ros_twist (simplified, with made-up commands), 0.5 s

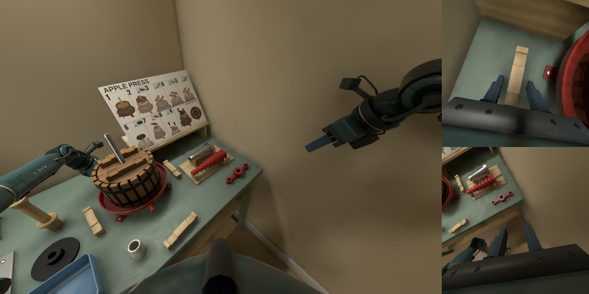R 427 -259 313, 43 24 -87, 49 -87 0, 35. L 576 510 30, 40 -20 -89, -61 -79 -10, 48. Base. Head 0 40. Camera 115 0 563, 77 0 -64, 0 -100 0

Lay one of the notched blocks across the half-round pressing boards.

right_twist: {linear: {x: 0.000, y: 0.000, z: 0.000}, angular: {x: 0.00, y: 0.00, z: 0.00}}
right_gripper: {position: 0.035}
left_twist: {linear: {x: 0.000, y: 0.000, z: -0.008}, angular: {x: 0.00, y: 0.00, z: 0.00}}
left_gripper: {position: 0.008}
cmd_vel: {linear: {x: 0.000, y: 0.000}, angular: {z: 0.000}}
head: {pan: 0.00, tilt: 0.00}
